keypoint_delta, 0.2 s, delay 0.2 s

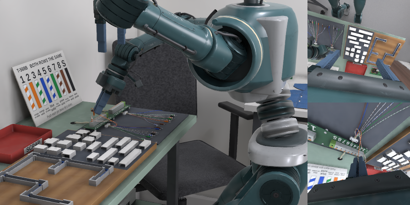R -177 509 1570, -44 87 -21, 43 0 -90, 4. L -108 250 1339, 0 100 0, -35 0 -94, 110. Base. Camera 1376, 0 29 96, 100 -1 0

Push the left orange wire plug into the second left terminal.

R500508499501501497497501505 L500500500 B500500500
